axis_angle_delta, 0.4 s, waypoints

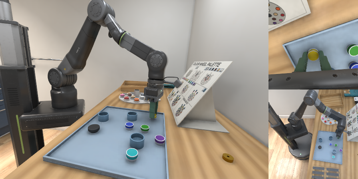R 476 -408 31, 1 0 -100, -70 -71 0, 29. Camera 227 -847 249, 32 92 -22, 95 -32 5

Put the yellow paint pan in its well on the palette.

position: 0.0 0.0 2.5; rotation: -0.70 -0.71 0.05 0.1; gripper: 0.0
